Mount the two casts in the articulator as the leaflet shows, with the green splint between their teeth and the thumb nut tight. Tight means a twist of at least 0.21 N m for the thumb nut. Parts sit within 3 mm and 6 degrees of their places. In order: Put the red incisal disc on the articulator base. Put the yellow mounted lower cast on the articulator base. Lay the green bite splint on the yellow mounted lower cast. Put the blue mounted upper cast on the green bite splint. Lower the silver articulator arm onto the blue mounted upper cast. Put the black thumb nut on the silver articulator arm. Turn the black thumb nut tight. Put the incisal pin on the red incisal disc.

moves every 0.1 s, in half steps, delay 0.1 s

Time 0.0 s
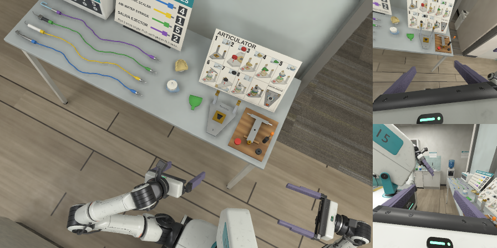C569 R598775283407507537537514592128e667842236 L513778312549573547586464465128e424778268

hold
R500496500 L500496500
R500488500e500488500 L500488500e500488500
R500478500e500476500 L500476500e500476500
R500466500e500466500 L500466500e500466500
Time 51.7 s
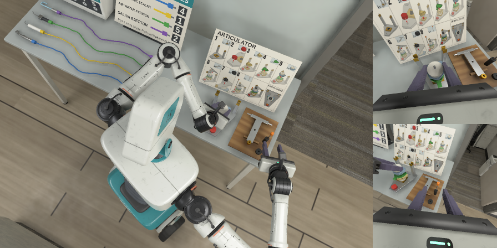C569 R605808346515564575598500481052e579770222 L559828397542570557580500440051e494758421

L498508499
L500508500
L501506498
L501504498
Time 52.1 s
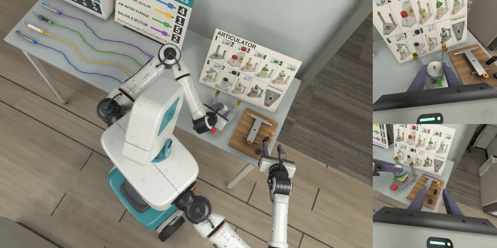C569 R605808346515564575598500481052e579770222 L558830398543569558580500440051e494759420

hold
hold
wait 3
L499502502500500500518
hold
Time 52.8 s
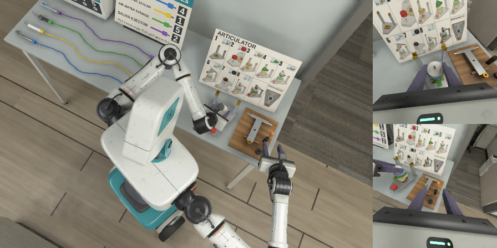C569 R605808346515564575598500481052e579770222 L558831397543569558580500440051e495760420

hold
L500502500
hold
hold
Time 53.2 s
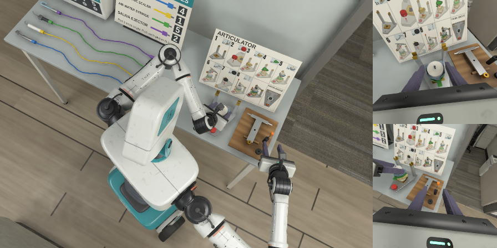C569 R605808346515564575598500481052e579770222 L558831397543569558580500440069e495760420

hold
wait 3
R499498512501502498500
R496496522499502498500
R497496526497504495500
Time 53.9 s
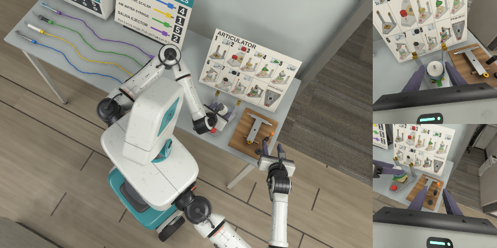C569 R604808348516564575598499480052e580770223 L558831397543569558580500440069e495760420

R500496523498506493500
R500496515
hold
hold
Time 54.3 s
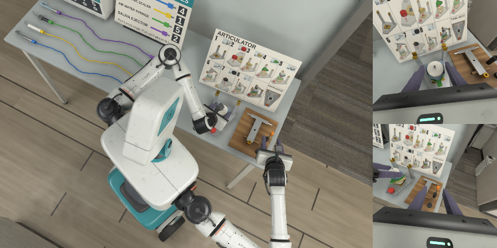C569 R604807352520565574597496477052e584769228 L558831397543569558580500440069e495760420

hold
R494510500 L499488498
R486522505500502500500 L495472495
R473538507500504500500 L491452489e495468496
R461552514499508502500e510500515 L485440488
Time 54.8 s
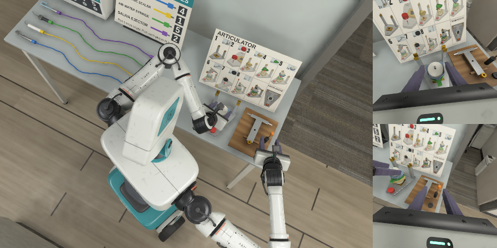C569 R602810353521564574597496476052e584769228 L558827396543569558580500440069e494758420

R457556530499512502500e530492543 L460450501500504500500
R460552549499516502500e549496572 L435468524500510500500
R475542570499518504500e556502605 L419486544501514498500
R494534581501520504500e552506620 L419496554502516499500
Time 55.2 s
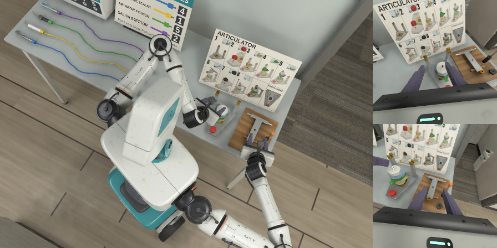C569 R593822361527565571594497467052e590769238 L547817399547569556577500436069e487751425

R515544573501518504500e536512601 L445502570502518499500
R530560556501512502500 L476506587502518499500
R534566543502508501500 L482510597502516499500
R528562533500506500500 L473512598501514498500e346526524
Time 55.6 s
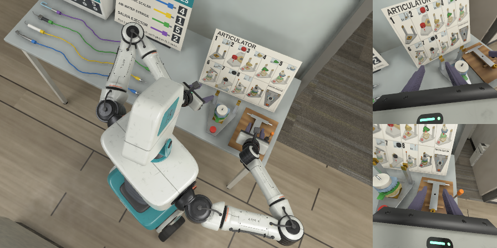C569 R597833376533566568590500457052e599772259 L537818416555567550567500426069e459752438

R517544521 L456514594500512500500e347530506
R508526510 L445514588502510499500e345538490
R504514501 L433516579502510499500e344544472
R502506499 L423516570501510498500e350550450
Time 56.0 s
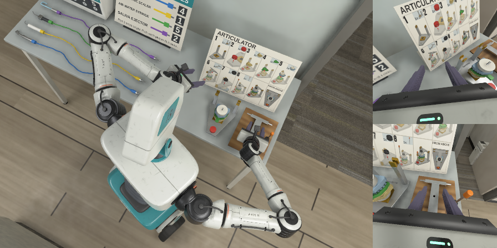C569 R600842380534566567589500455052e600777266 L527821436560566545560500420069e425759440

R502502501 L414516557501510498500
L406516547502510499500
L402514533502510499500
L401514520502512501500
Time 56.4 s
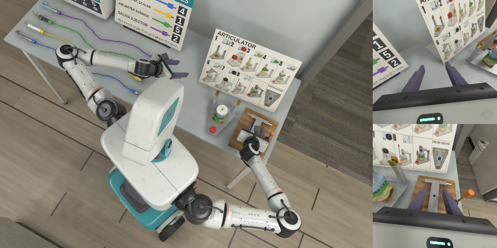C569 R601842380534566567589500455052e600778266 L507825448564565540553499415069e393772425

L408512518502514501500
L422512520502514501500
L448508523502510501500e471510446
L474506520
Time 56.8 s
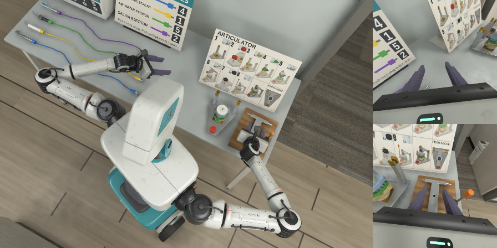C569 R601842380534566567589500455052e600777266 L489827452568565534545500411069e374781402

L490504514500502500500
L496502507
hold
hold
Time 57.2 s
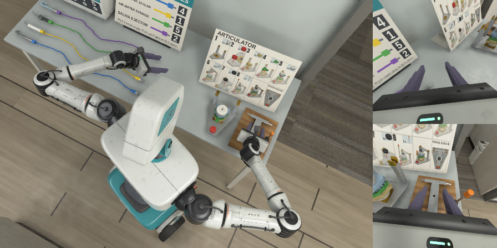C569 R601842380534566567589500455052e600777266 L487828454569564533543500410069e372781399

hold
R502506501
R503514503499500502500
R504522507
R506528510
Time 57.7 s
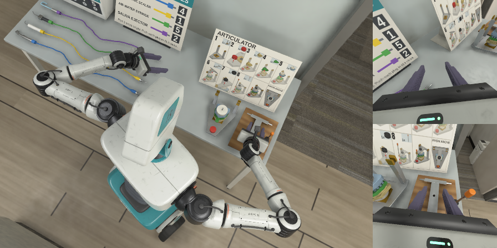C569 R601844381534566567589500455052e600778266 L487828454569564533543500410069e372781399

R504524507
R501516504
R501508502
hold
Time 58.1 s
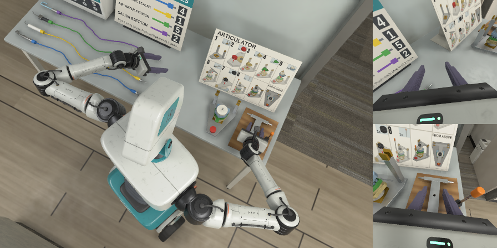C569 R602849382534566567589500455052e600781268 L487828454569564533543500410069e372781399

hold
R501500498502500501460
R501500498502500501460
R500500500500500500460
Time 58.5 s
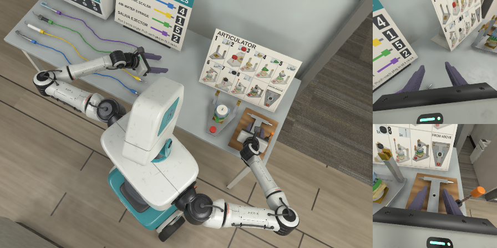C569 R602849382534566567589501455052e599781268 L487828454569564533543500410069e372781399

R500500500498500499460
R500500500500500500469
hold
hold
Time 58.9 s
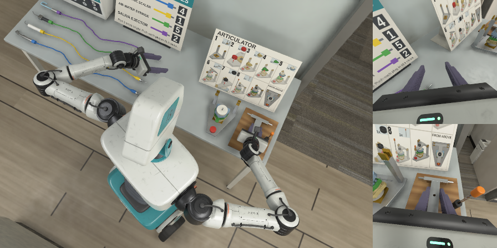C569 R602849382534566568589501455031e599781268 L487828454569564533543500410069e372781399

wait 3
R500486500
R498470501e502480501
R493444511e504466509
R486422521e503462518
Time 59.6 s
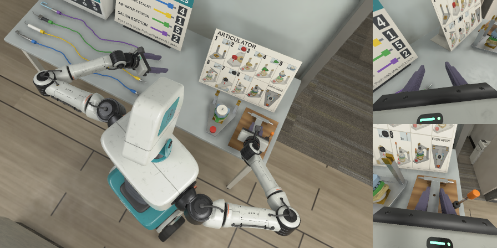C569 R602845382534566567589501455031e600779268 L487828454569564533543500410069e372781399

R477410531e504456530 Le500502500
R468408539e501456542
R457414544e500458554
R447420548e498460562
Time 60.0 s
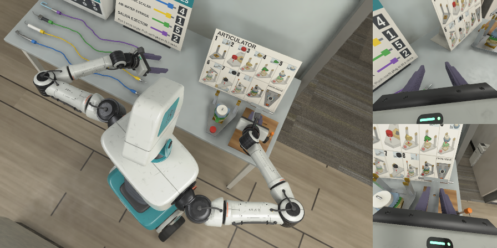C569 R596825390534566567589501455031e601770274 L487828454569565533543500410069e372782399

R429446547e492470575 Le500500500
R412472542e488484582
R400488533e483492583
R399494522500498500500e478492581 L500498500
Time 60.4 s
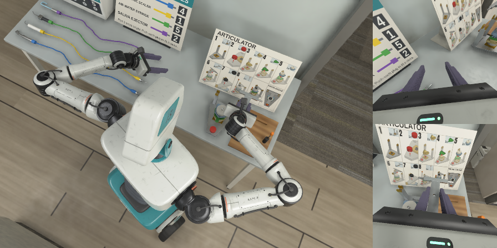C569 R579815399534566567589501455031e599764290 L487828454569565533543500410069e372781399

R404506501e480500565
R419512484e483504547
R452520485
R483522495
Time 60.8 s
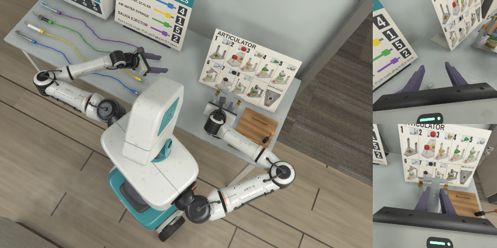C569 R560817399533566568589500455031e595763305 L486828454569564533543500410069e372781399

R496516499
R500508500
R500504500
hold
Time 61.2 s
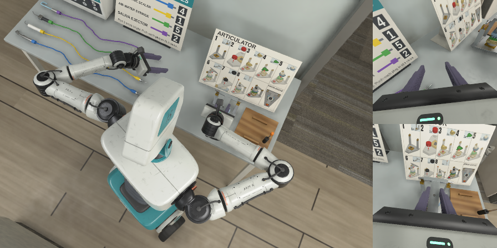C569 R559820399533566567589501455031e594765306 L487828454569564533543500410069e372781399

hold
hold
R500502500
R502508501502500499500
R502510501
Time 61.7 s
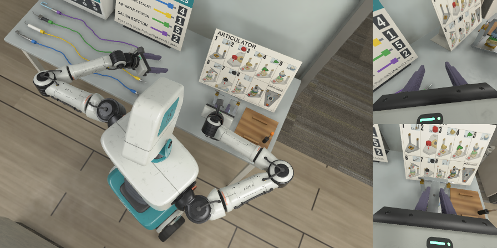C569 R559821399533566567589501455031e594766306 L487828454569564533543500410069e372781399

R500510500
R500510500
R500512500
R500514500
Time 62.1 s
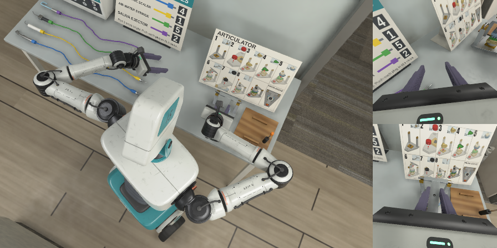C569 R559823399534565568589500455031e594767306 L487828454569564533543500410069e372781399

R500514500
R500512500
R500510500
hold
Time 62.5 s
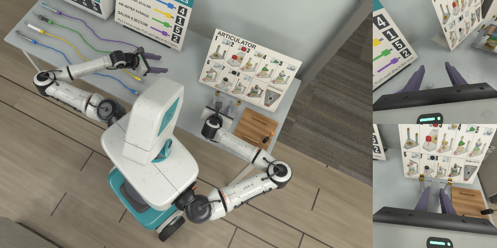C569 R559826399534565568589501455031e594770307 L487828454569564533543500410069e372781399

R500502500
hold
hold
R500502500500500500517
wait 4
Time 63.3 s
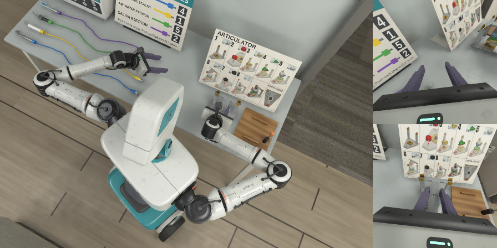C569 R559826399534565568589501455046e594770307 L486828454569564533543500410069e372781399

R500500500
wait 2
R499488496
R496474491
R498458485497494497500e507464483
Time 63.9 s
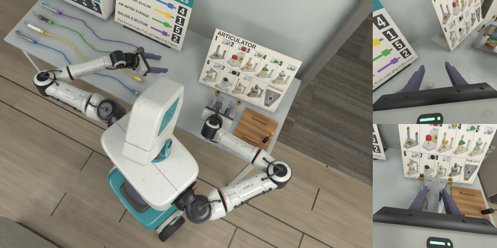C569 R559826399534565568589501455048e594770306 L487828454569564533543500410069e372781399

R501446480493484494500e513448462
R516452473489464487500
R528466466483444481500
R535472464481436478500
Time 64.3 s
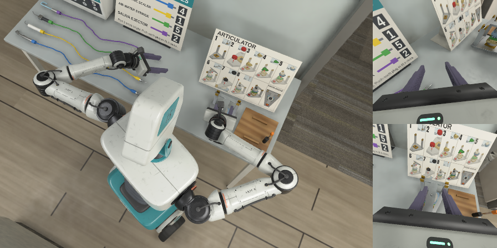C569 R560816394528567569595493469048e597761297 L486828454569564533543500410069e372781399

R535478464481436478500
R534488466482436476500e498468416
R534496468484438477500e493470436
R534508466483438479500
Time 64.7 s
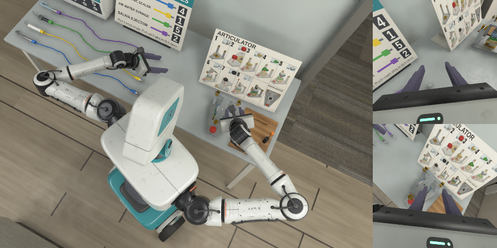C569 R568811386506574567595476518048e599754275 L487828454569564533543500410069e372781399

R535520464483438479500
R536532460482436476500
R538542459480434474500
R538546459480434474500
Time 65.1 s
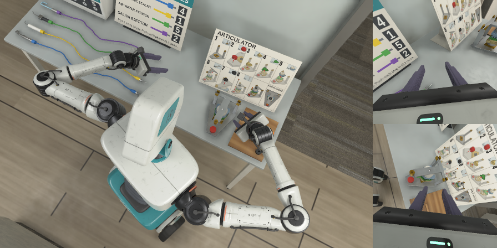C569 R576815378490582556571467562048e598755267 L487828454569564533543500410069e372781399

R540546459482434476500
R543546458482434476500e503506519
R543546456480434474500
R543542456480434474500
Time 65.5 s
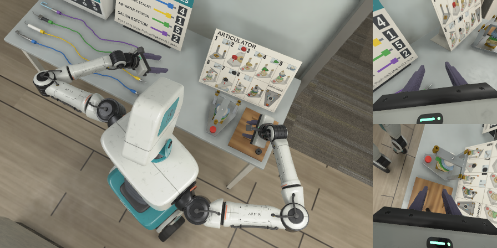C569 R585825369482592536526469592048e599758269 L487828454569564533543500410069e372781399

R545544456480434474500
R547544457482434474500
R549544458482436476500
R546544463482440476500
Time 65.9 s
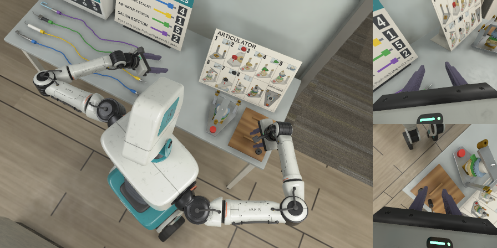C569 R595835359488598515472483595048e600760275 L487828454569564533544500410069e372781399

R542546468483448479500e500504521
R527542478489466487500e500504515
R511530491496486493500
R502518499
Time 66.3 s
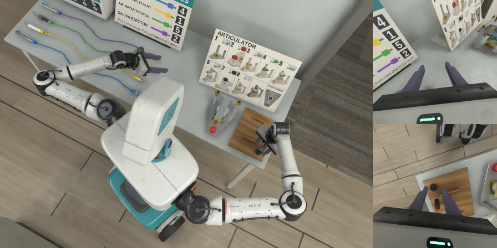C569 R603844352499600500438499578048e600761279 L487828454569564533543500410069e372781399

R500508500500500500500
R500504500
hold
hold
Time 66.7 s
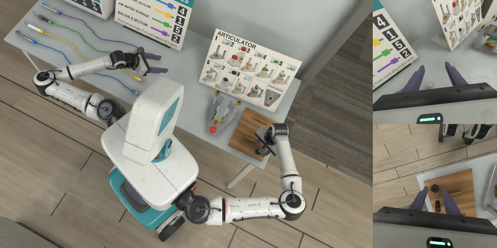C569 R603847352500600500437500577048e600762279 L487828454569564533543500410069e372781399

R500500500500504500500
R500502500500508500500
R500504500500514500500
R499506502500518500500
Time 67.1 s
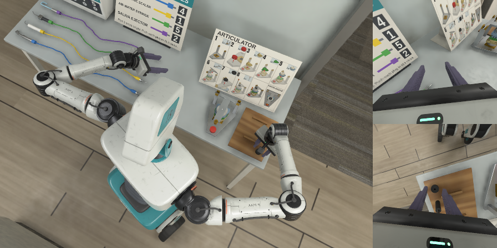C569 R603847352500600500439500579048e600762279 L487828454569564533543500410069e372781399

R499506502500520500500
R500506500501520498500
R500506500501520498500
R500506500500520500500
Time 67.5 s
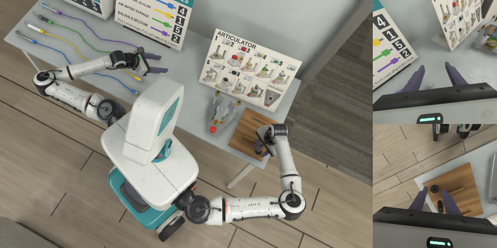C569 R603849352500600500451500587048e600763279 L487828454569564533543500410069e372781399

R500508500500518500500
R500510500500518500500
R500510500500516500500
R500512500500514500500
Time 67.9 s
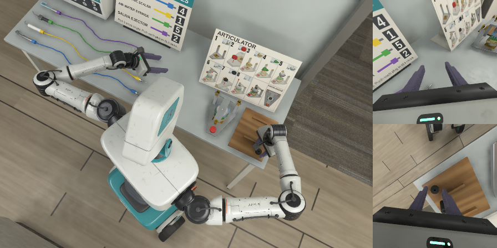C569 R603850352501600500465500594048e600763280 L487828454569564533543500410069e372781399

R500518500500510500500
R500520500
R500512500
hold
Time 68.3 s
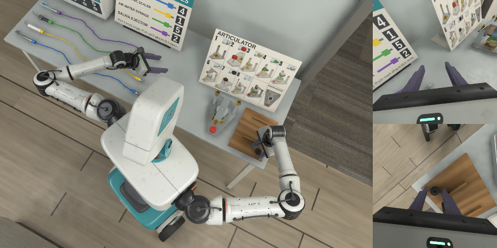C569 R603854352500600500472500596048e600765280 L487828454569564533543500410069e372781399

hold
R500500500502500501460
R500500500502500501460
R500500500500500500460
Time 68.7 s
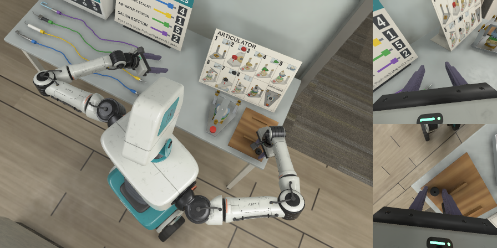C569 R603854352500600500472500596048e600765280 L487828454569564533543500410069e372781399

hold
R500500500500500500471
hold
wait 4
R500486500
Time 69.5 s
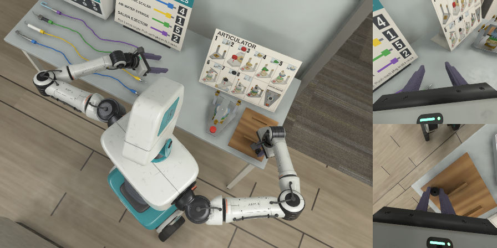C569 R603854352500600500472500596028e600765280 L487828454569564533543500410069e372781399

R498470501500498500500
R486452513500490500500e497472512
R472440527500482500500
R457440542498472499500
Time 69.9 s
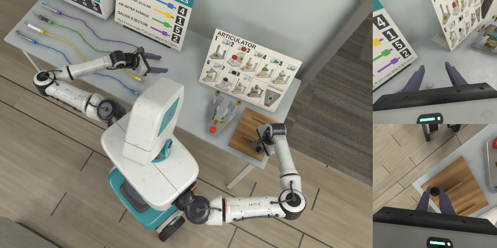C569 R601846354500600501467499594028e600762280 L487828454569564533543500410069e372781399

R447446548498466499500
R444448551500464500500
R444450553499464502500
R446450554499462502500
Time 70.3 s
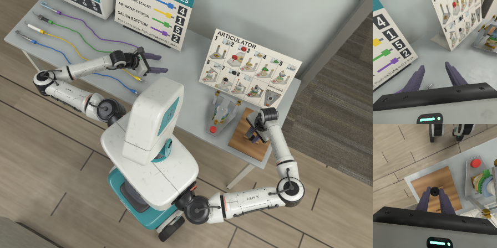C569 R590834365501600500444500583028e598756289 L487828454569564533544500410069e372781399

R444450553500462500500
R444450551502464501500
R444450551502464501500e473474553
R446458554502464501500
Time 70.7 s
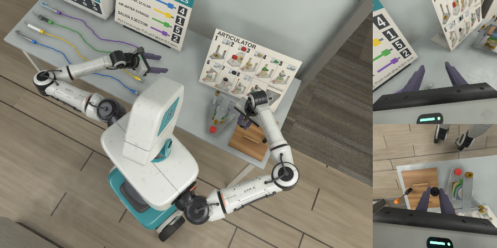C569 R578823376500600500423500563028e594752301 L486828454569564533544500410069e372781399

R446470554500464500500
R444482551500462500500
R446492552500464500500
R449504548502466501500
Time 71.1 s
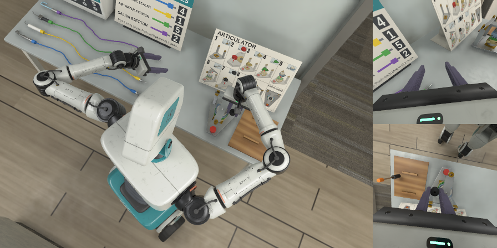C569 R565817388500600500408500539028e587749314 L487828454569564533544500410069e372781399

R455512544502470501500
R472520526502482501500
R489522509
R499516502500498500500
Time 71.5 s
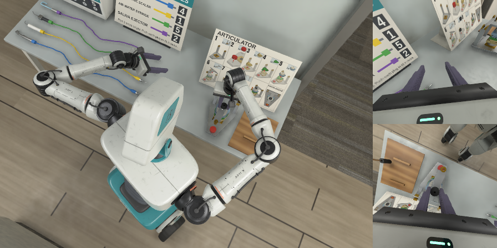C569 R557820395500600500402500522028e581751324 L486828454569564533543500410069e372781399

R502508501
R500504500
hold
hold
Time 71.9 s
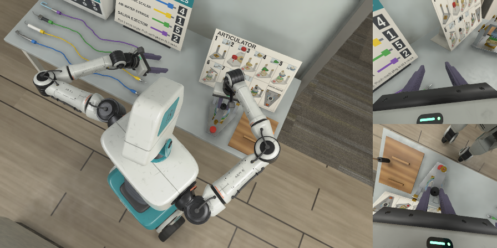C569 R557822396500600500402500521028e581753324 L486828454569564533543500410069e372781399

hold
R500504500
R501508498
R502510499
R502510501
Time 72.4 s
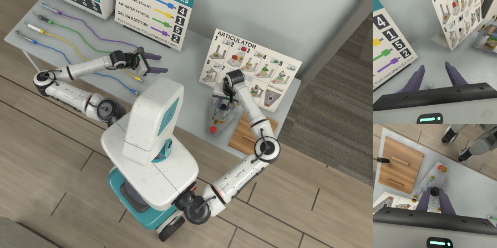C569 R558823395500600500402500521028e581753324 L486828454569564533543500410069e372781399

R500510500
R500510500
R500506500
hold
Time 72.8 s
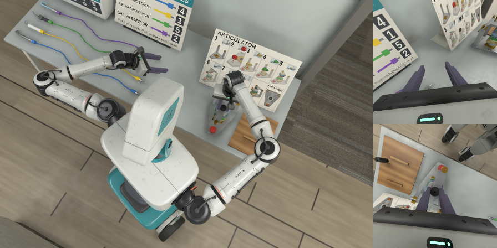C569 R558825395500600500402500521028e582754324 L486828454569564533543500410069e372781399

R500502500
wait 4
R500502500500544500500e499488498
R500502500500586500500
R498502499500600500500
